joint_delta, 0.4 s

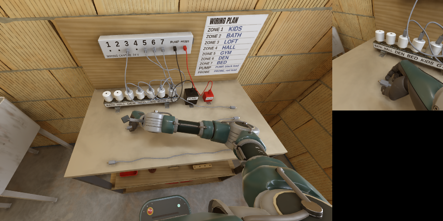R joints 47 29 -75 110 21 -57 89, 484 117 19, -4 53 -85, 100 9 1, 11, tips 15 28 124, 15 64 126, 7 44 74, -10 40 66, -21 39 59. Torso joints 749. Base. Head -9 52. Camera 127 -14 583, 61 -9 -79, -15 -99 0

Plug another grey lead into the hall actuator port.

R496498499490505508497492t500505500i501491500m500500500r500500500l500500499 B500500500 E500500
